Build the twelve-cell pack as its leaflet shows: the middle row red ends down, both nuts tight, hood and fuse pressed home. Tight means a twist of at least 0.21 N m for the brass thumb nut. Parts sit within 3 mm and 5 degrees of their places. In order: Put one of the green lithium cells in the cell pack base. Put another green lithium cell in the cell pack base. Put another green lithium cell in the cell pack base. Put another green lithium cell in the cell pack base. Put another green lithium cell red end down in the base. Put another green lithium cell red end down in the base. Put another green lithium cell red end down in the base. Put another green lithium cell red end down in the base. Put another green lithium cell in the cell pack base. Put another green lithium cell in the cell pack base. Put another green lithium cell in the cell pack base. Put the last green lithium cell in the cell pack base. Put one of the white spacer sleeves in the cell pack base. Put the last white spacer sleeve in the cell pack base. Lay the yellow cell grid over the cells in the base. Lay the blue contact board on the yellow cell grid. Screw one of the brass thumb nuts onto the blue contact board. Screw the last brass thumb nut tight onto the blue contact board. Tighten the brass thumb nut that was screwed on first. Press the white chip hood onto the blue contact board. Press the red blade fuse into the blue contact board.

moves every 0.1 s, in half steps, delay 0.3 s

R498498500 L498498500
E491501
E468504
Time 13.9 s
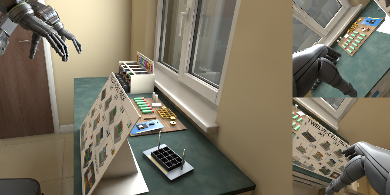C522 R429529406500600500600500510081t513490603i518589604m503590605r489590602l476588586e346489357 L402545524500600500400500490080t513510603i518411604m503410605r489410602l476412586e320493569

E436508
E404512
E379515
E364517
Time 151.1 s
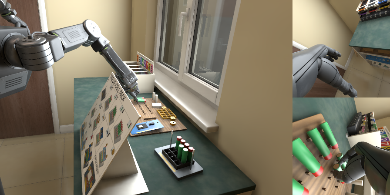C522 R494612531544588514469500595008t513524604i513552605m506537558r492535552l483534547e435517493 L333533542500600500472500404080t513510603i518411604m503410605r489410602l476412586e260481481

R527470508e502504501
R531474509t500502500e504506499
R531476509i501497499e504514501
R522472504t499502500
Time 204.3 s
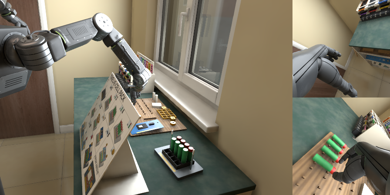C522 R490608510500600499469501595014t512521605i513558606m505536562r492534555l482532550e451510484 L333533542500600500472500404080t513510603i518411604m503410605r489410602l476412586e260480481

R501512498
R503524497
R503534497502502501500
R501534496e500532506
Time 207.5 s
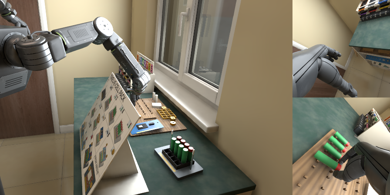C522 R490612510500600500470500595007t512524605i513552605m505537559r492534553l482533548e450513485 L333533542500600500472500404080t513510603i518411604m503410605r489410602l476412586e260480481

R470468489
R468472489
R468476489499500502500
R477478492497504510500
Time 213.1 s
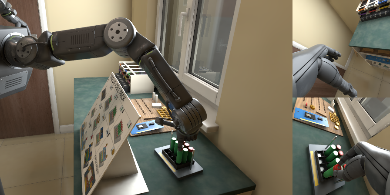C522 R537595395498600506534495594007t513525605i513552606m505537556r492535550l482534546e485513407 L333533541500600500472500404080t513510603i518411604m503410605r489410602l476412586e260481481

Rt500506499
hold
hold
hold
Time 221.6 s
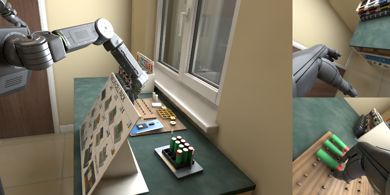C522 R487615519500600500469500595008t512524605i513552606m506536562r492534555l482533550e451515485 L333533542500600500472500404080t513510603i518411604m503410605r489410602l476412586e260480481

Ri501496498m500500498
Rm500500498
hold
hold
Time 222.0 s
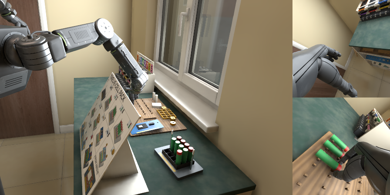C522 R487615519500600500469500595007t512524605i513551606m506537561r492534554l482533549e451515485 L333533542500600500472500404080t513510603i518411604m503410605r489410602l476412586e260480481

hold
hold
R498498499
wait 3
R499496498
R497494497
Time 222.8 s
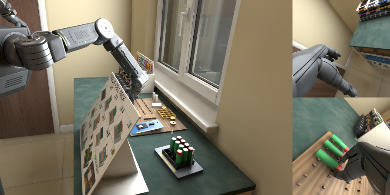C522 R487615519500600500469500595007t512524605i513551605m506537559r492534553l482533548e451515485 L333533542500600500472500404080t513510603i518411604m503410605r489410602l476412586e260480481

R497492497
R494486498
R495482496
R491474495
R487468494
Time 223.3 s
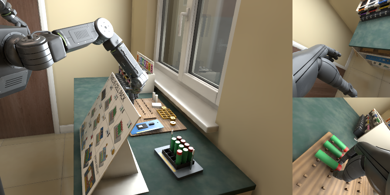C522 R487614519500600500469500595007t512524605i513551605m506537559r492534553l482533548e451515485 L333533542500600500472500404080t513510603i518411604m503410605r489410602l476412586e260480481

R481464493
R477464492
R474466490
R472468490
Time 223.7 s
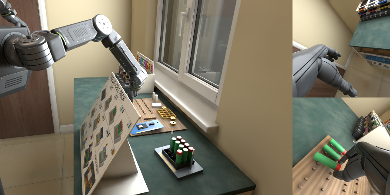C522 R486610519500600500469500595007t513524605i513551605m506537559r492534553l482533548e449511485 L333533542500600500472500404080t513510603i518411604m503410605r489410602l476412586e260480481

R468472489
R470476487499502502500
R478478490497506510500
R489476495495510517500
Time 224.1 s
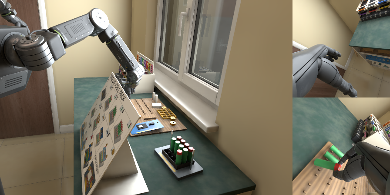C522 R482606518500600500469500595007t513524605i513551605m506537559r492534553l482533548e446506486 L333533542500600500472500404080t513510603i518411604m503410605r489410602l476412586e260480481

R499472498493514525500
R502470499491518531500
R504472499493518531500
R502476499494514527500e520498487
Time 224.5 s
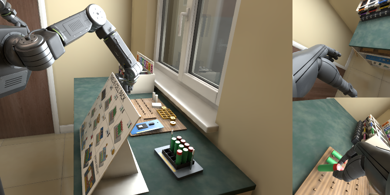C522 R478601516495600499473500596007t513524605i513551605m506537559r492534553l482533548e443502485 L332533542500600500472500404080t513510603i518411604m503410605r489410602l476412586e260480481

R502482499497510518500
R501490498
R501496498499502504500
R499498498
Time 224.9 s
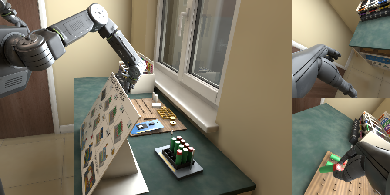C522 R478597516479598496481500598007t513524605i513551605m506537559r492534553l482533548e446501484 L333533542500600500472500404080t513510603i518411604m503410605r489410602l476412586e260480481

hold
hold
R522480488501504498500t500506498m500500499r500501499l501500499
R548462476502506494500i500495499r500501498
R572446458502510492500m500500499l500501498
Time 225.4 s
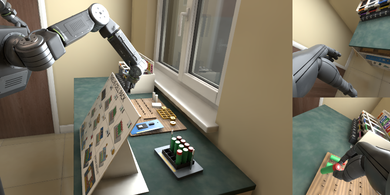C522 R478596516476597496483500598007t513524605i513551605m506537559r492534553l482533548e447501483 L333533542500600500472500404080t513510603i518411604m503410605r489410602l476412586e260481481

R585440441501512490500m500500499e529470465
R588444419501514488500
R584452403501516488500
R575462388499516487500t501506499
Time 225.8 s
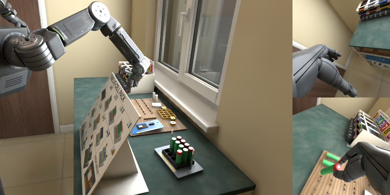C522 R484592514478598497486500599006t512525604i513551606m506537558r492535552l482533547e449499481 L333533542500600500472500404080t513510603i518411604m503410605r489410602l476412586e260481481

R571468383499516487500i501493498m500500499r499500499
R566472377499516487500t501507498l500500499e537476450
R564476377499516487500m500500498r500500498e540480447
R559480373499514487500i501493498
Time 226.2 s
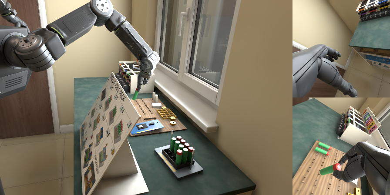C522 R498584500484599499494500600006t512525604i513551606m506537558r492535551l482534546e454493474 L333533542500600500472500404080t513510603i518411604m503410605r489410602l476412586e260481481

R556482370499514487500r500501499
R552484369499514489500
R548486368499514489500e538492440
R544488367499514489500e539484420
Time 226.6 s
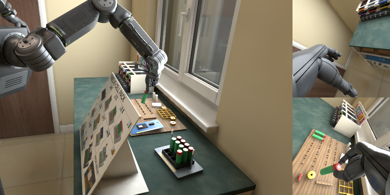C522 R509580481491600501502500600006t513525604i513551606m506537556r492535549l482534545e460490465 L333533542500600500472500404080t513510603i518411604m503410605r489410602l476412586e260481481

R539492363497514489500e539484415
R535496362497514489500
R531498361497514489500
R529498363497514489500e531498413
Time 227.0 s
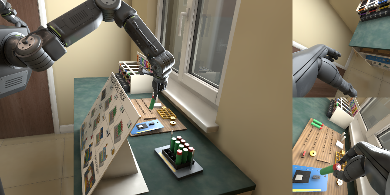C522 R517578463497600501509499600006t513525604i513551606m506537556r492535549l482534545e466488455 L333533542500600500472500404080t513510603i518411604m503410605r489410602l476412586e260481481

R529498363497514489500e528500410
R527498362497514489500e527506414
R527500362497514489500
R531502369497514489500
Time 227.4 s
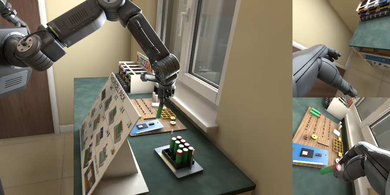C522 R524577438504600500518499598006t513525604i513551606m506537556r492535549l482534545e472487442 L333533542500600500472500404080t513510603i518411604m503410605r489410602l476412586e260480481

R534502379497514489500
R534504395497514489500
R531502413497512489500
R520502443
